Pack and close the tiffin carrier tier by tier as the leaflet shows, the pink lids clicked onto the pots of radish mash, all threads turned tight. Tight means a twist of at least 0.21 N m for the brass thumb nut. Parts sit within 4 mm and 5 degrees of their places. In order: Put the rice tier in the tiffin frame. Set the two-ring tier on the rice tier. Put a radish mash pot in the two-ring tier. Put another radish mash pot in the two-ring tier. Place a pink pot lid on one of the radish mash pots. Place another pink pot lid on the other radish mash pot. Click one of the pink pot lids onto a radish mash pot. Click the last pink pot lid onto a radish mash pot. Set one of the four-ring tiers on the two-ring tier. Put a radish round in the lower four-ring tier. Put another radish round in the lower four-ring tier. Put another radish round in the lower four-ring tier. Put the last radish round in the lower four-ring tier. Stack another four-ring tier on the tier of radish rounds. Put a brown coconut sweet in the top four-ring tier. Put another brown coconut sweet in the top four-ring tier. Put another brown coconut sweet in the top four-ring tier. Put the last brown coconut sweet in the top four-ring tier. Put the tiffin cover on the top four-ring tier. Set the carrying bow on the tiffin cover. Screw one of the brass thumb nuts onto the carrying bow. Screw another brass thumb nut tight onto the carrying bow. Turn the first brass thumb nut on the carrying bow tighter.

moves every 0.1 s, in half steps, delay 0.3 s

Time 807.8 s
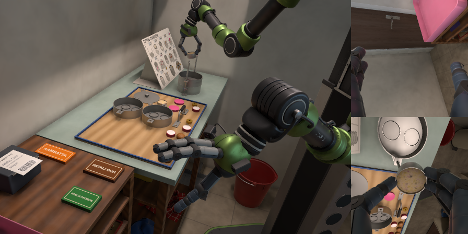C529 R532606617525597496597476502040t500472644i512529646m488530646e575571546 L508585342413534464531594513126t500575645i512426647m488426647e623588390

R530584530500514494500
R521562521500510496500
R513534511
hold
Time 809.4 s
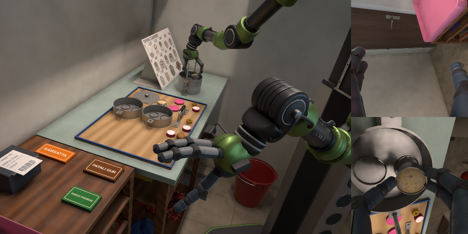C529 R542640628533594489593466484040t500472644i512529646m488530646e575565554 L508585342413534464531594513126t500575645i512426647m488426647e623588390

R502504498t500499500i500501500m500501500
Rt500498500i500502500m500502500
Ri500503500m500503500
Rt500499500
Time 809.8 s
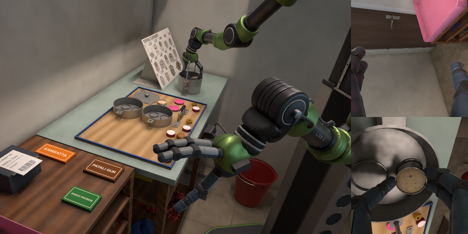C529 R542644628533594489593466484041t500471645i512530647m488530646e575564555 L508585342413534464531594513126t500575645i512426647m488426647e623588390

hold
hold
hold
hold
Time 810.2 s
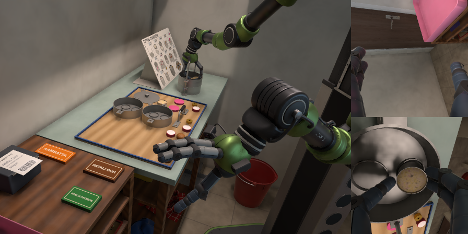C529 R542645628533594490593466484046t500470645i512532647m488533646e575564555 L508585342413534464531594513126t500575645i512426647m488426647e623588390

R504478498
R502456498t500497500i500502500m500502500
R500424492500498502500t500496500
R493400482500496502500t500495500i500502500m500501500
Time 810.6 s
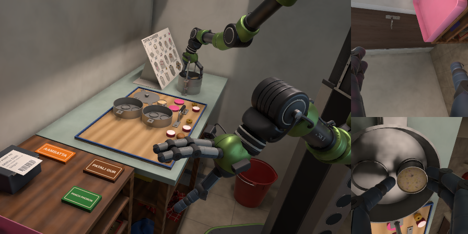C529 R542645628533594490593466484047t500469645i512533647m488534646e575564555 L508585342413534464531594513126t500575645i512426647m488426647e623588390

R482384465500490506500m500501500
R471380448500486506500i500501500
R462382434502482508500
R458392428503478510500
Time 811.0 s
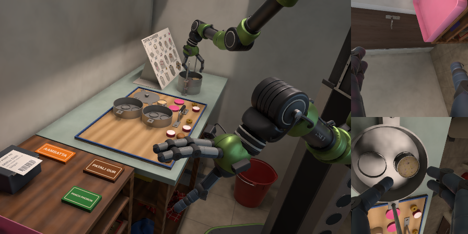C529 R541632627532594491593467486052t500465645i512534647m488535646e576567552 L508585342413534464531594513126t500575645i512426647m488426647e623588390

R451420417501474512500
R444454405499470514500
R436494396499468514500
R433524392499468516500
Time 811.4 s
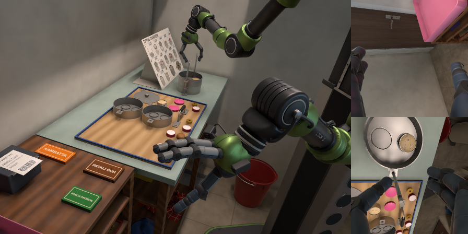C529 R535615618528596495596472494054t500464645i512535647m488535646e576572545 L508585342413534464531594513126t500575645i512426647m488426647e623588390

R436554394499468516500
R440572399499470516500
R442584403497470516500
R442590407497472516500
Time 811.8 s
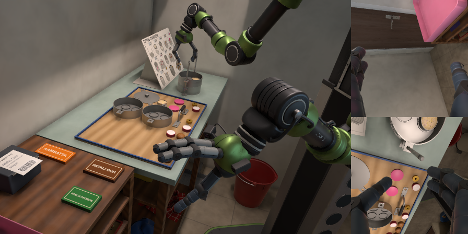C529 R523613600519598501597481513054t500464645i512535647m488535646e576577535 L508585342413534464531594513126t500575645i512426647m488426647e623588390

R444592407497472516500
R444590409497472514500
R447586413497472514500
R451578419497474514500
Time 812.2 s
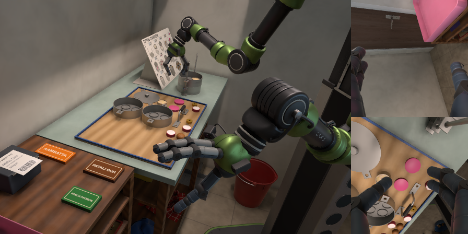C529 R512627584511599502595489530054t500464645i512535647m488535646e578581524 L508585342413534464531594513126t500575645i512426647m488426647e623588390

R460564434497480512500
R473546452496486508500
R484526471498492506500
hold
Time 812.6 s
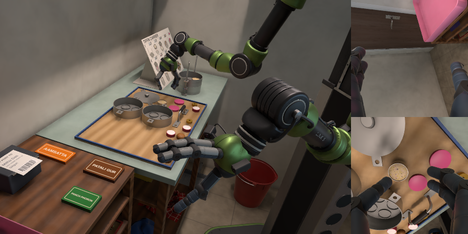C529 R503641570503600502589497545054t500464645i512535647m488535646e580583518 L508585342413534464531594513126t500575645i512426647m488426647e623588390

R500502496500498502500
hold
hold
hold
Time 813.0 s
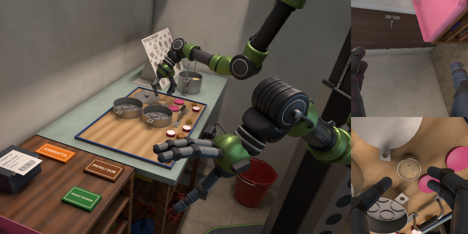C529 R500646565500600501587500549054t500464645i512535647m488535646e580584516 L508585342413534464531594513126t500575645i512426647m488426647e623588390

hold
hold
R502498500
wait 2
R502514500
R502532500
R502550498
R502556498
R502548498500500500500
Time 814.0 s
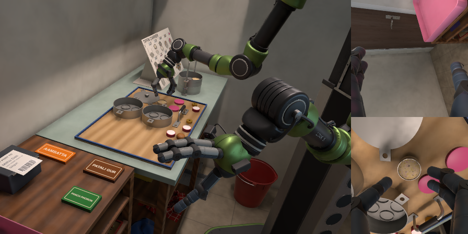C529 R500647565500600501587500549054t500464645i512535647m488535646e580584517 L508585342413534464531594513126t500575645i512426647m488426647e623588390

R502534500
R502518500
R502508500500500500500
hold
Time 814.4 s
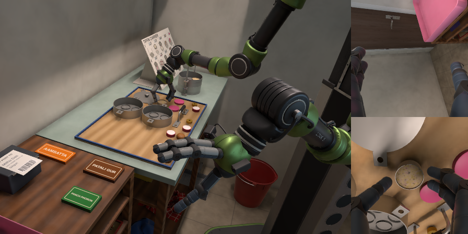C529 R500654565500600500587500549054t500464645i512535647m488535646e578583517 L508585342413534464531594513126t500575645i512426647m488426647e623588390

R502498498t500504500i500496500m500496500
Rt500511500i500489500m500489500
Rt500503500i500497500m500497500
Rt500501500i500498500m500498500
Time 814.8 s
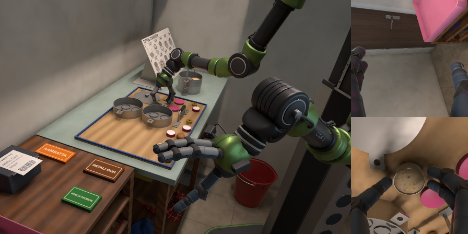C529 R500658565500600500587500549054t500464645i512535647m488535646e578583518 L508585342413534464531594513126t500575645i512426647m488426647e623588390

Rt500503499i500498499m500497499
Rt500509499i500493499m500493499
Rt500513497i500490498m500490498
Rt500513497i500490498m500490498
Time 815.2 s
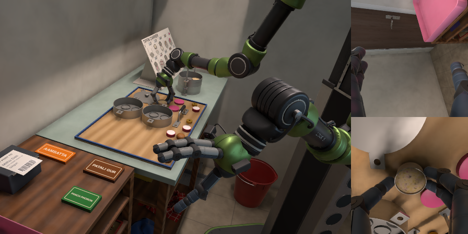C529 R500658565500600500587500549044t500469645i512530647m488531647e578583518 L508585342413534464531594513126t500575645i512426647m488426647e623588390

Ri500489498m500489498
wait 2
R502480502
R506460508
R514434525500498504500
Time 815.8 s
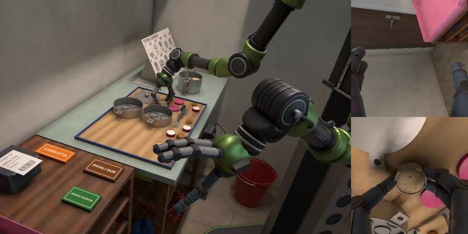C529 R500658565500600500587500549040t500471645i512528647m488529646e578583518 L508585342413534464531594513126t500575645i512426647m488426647e623588390

R525414545502498506500
R534402566502498508500
R541398578502498508500
R543398586503498510500
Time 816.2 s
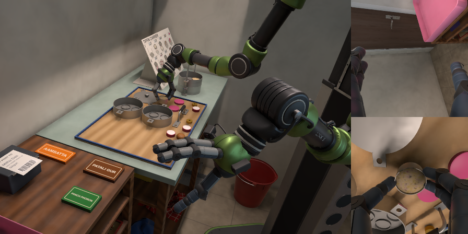C529 R501651568499600500587501550040t500471645i512528647m488529647e579583518 L508585342413534464531594513126t500575645i512426647m488426647e623588390

R545398587505498510500
R545396589505498510500
R545396589504498508500
R545398589504498508500
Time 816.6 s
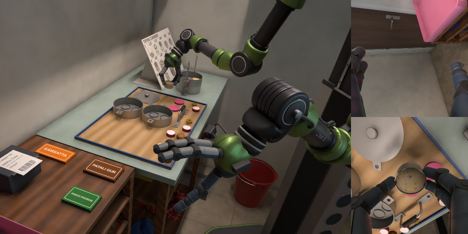C529 R507634581494600502586504551040t500471645i512528647m488529647e581583521 L508585342413534464531594513126t500575645i512426647m488426647e623588390

R545400589505496510500
R550410597505496510500
R552426601505496512500
R552460603505496512500
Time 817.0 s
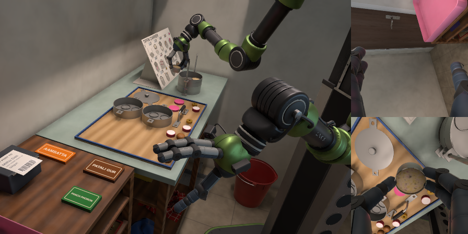C529 R514617596488599505585508552040t500471645i512528647m488529647e581580529 L508585342413534464531594513126t500575645i512426647m488426647e623588390

R552498599505498512500
R545546587505498510500
R541582576502498508500
R536600566502498508500
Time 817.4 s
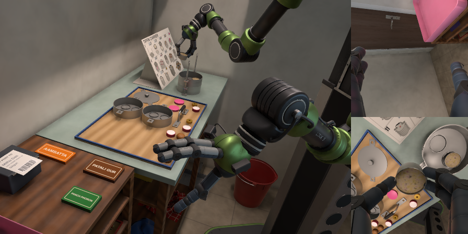C529 R522607613481598507583512554040t500471645i512528647m488529647e581575541 L508585342413534464531594513126t500575645i512426647m488426647e623588390

R532600558504498506500
R527582544504498506500
R520560529
R513534515
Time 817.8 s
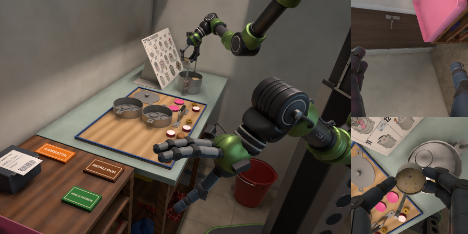C529 R529620627476597507582516556040t500471645i512528647m488529647e583571549 L508585342413534464531594513126t500575645i512426647m488426647e623588390

R506514506
hold
hold
R502498498
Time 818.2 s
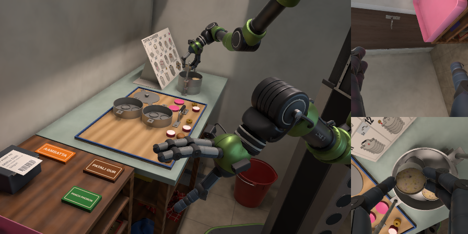C529 R531630632474596508581517557040t500471645i512528647m488529647e584567555 L508585342413534464531594513126t500575645i512426647m488426647e623588390

hold
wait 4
R502510496
R500524496
R500544496
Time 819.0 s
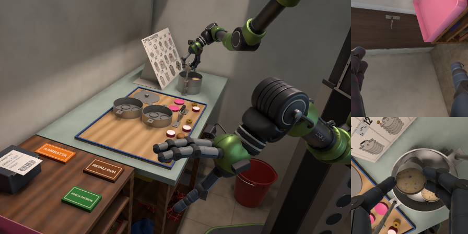C529 R531631632474596509581516557040t500471645i512528647m488529647e584567555 L508585342413534464531594513126t500575645i512426647m488426647e623588390

R500554498
R502554498
R502542498
R502528498
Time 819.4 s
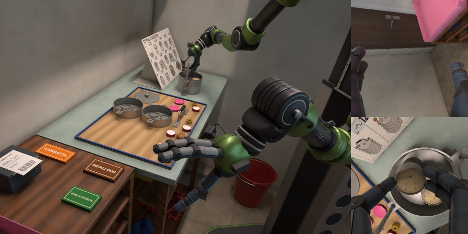C529 R531636632474596509581516556040t500471645i512528647m488529647e584566556 L508585342413534464531594513126t500575645i512426647m488426647e623588390

R502518498t500509498i500492498m500492498
R502508498t500503499i500497499m500497499
Rt500499500i500501500m500501500
Rt500498500i500502500m500502500
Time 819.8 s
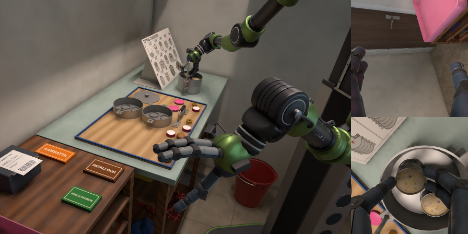C529 R531643632474596509581516557040t500471645i512528647m488529647e583563558 L508585342413534464531594513126t500575645i512426647m488426647e623588390

Rt500497500i500503500m500503500
Rm500503500
Rt500498500i500503500m500502500
hold
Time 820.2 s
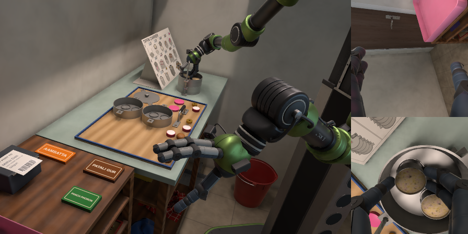C529 R531644632474596509581516557044t500469645i512530647m488531647e583563559 L508585342413534464531594513126t500575645i512426647m488426647e623588390

Rt500499500
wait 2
R502480498
R502458496t500495501i500504500m500504500
R499428482500504498500t500494501i500506500m500506500
R496404464500506496500i500505500m500505500
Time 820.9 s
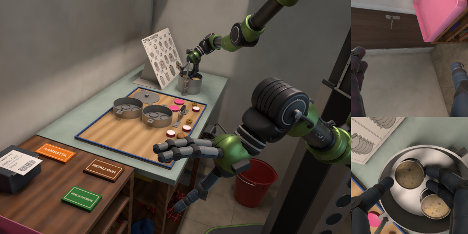C529 R531644632474596509581516557049t500467645i512533647m488533647e583563559 L508585342413534464531594513126t500575645i512426647m488426647e623588390

R493390442498508494500
R492382426495512490500
R489382417493512488500
R487388411493514488500
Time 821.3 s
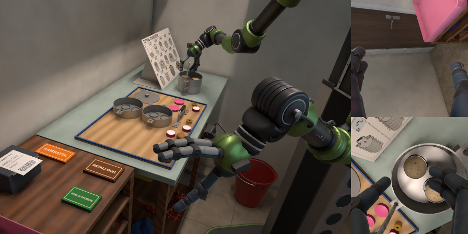C529 R530632629476597509582515555059t500461646i512538647m488538647e584568553 L508585342413534464531594513126t500575645i512426647m488426647e623588390

R486410401493516486500
R483442391493518486500
R483488391491516485500
R484532399491514487500
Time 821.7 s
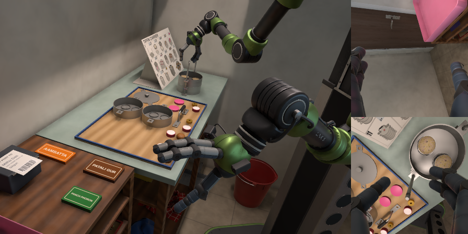C529 R528613615483598508587511548060t500461646i512538647m488538647e584576541 L508585342413534464531594513126t500575645i512426647m488426647e623588390

R489576415491512488500
R490606428493512490500
R492622436496510492500
R492626440496508494500
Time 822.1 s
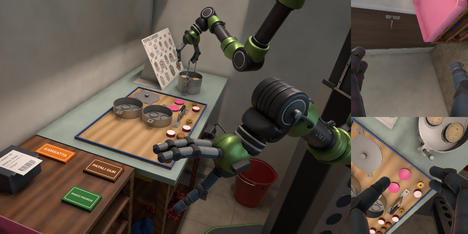C529 R525612598492600505592505539060t500461646i512538647m488538647e584581530 L508585342413534464531594513126t500575645i512426647m488426647e623588390

R495622442496508494500
R495614448496508494500
R496592458498506496500
R498566468498504496500
